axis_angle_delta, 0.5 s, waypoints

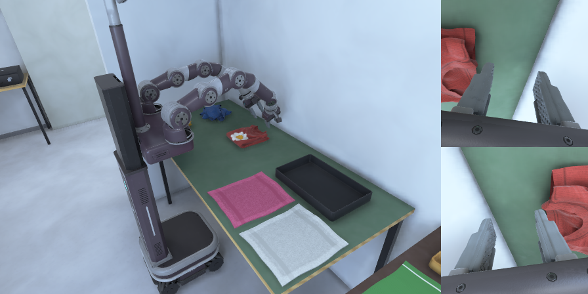R 672 -91 878, 35 33 -87, -93 6 -35, 50. L 687 54 881, 33 -35 -88, 93 -3 37, 50. Base. Camera -292 -1237 1629, 40 76 -52, 86 -51 -7

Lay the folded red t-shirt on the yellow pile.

right position: -0.4 0.0 0.6; rotation: 0.88 -0.36 -0.31 0.1
left position: -0.5 0.1 0.7; rotation: -0.07 1.00 -0.05 0.2
base: 0.0 0.1 -0.1
